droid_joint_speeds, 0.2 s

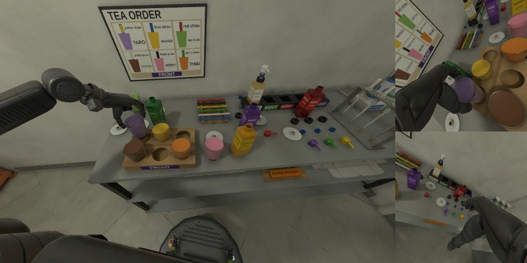R joints 22 107 15 107 104 -80 21, 382 -430 366, 0 0 -100, 100 0 0, 96, tips 15 -12 123, 21 106 124, 4 106 125, -13 107 122, -28 104 102. L joints 101 84 -90 115 92 -58 1, 438 341 162, 0 0 -100, -86 50 0, 70, tips 15 -4 124, 24 -89 125, 6 -90 125, -10 -43 56, -22 -42 51. Torso joints 247. Base. Head 10 45. Camera 111 15 532, 64 12 -76, 17 -98 -1

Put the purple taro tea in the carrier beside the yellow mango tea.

[0.00, 0.00, 0.00, 0.00, 0.00, 0.00, 0.00, 0.00, 0.000, 0.000, 0.000, 0.000, 0.000, 0.000, 0.000, 0.000, 0.000, 0.000, 0.000, 0.000, 0.000, 0.000, 0.000, -0.03, 0.01, -0.02, 0.00, -0.02, 0.04, 0.00, 0.42, 0.000, 0.000, 0.000, 0.000, 0.000, 0.000, 0.000, 0.000, 0.000, 0.000, 0.000, 0.000, 0.000, 0.000, 0.000, 0.000, 0.000, 0.000, 0.00, 0.00, 0.00]
